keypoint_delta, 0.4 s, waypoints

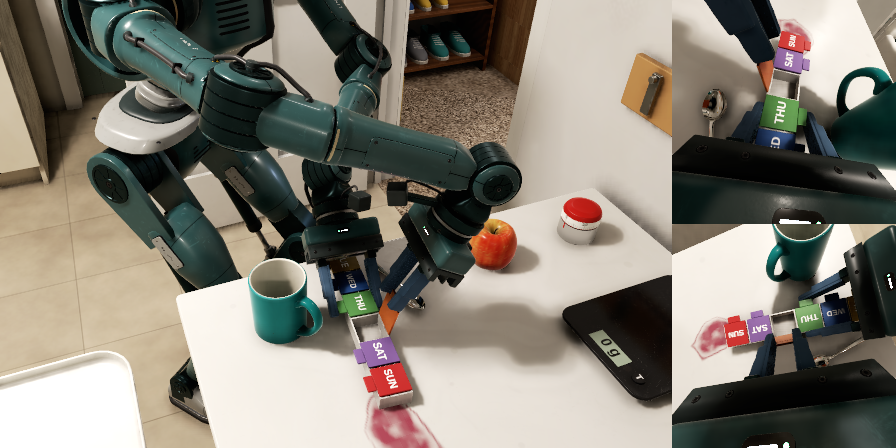R 85 613 595, -50 86 -12, -26 -2 97, 24. L 35 677 633, 21 61 -77, -97 1 -26, 55. Camera 696, 1 64 77, 100 -1 0

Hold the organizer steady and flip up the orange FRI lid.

R503501500504501487496500515 L501509500512504506488505500
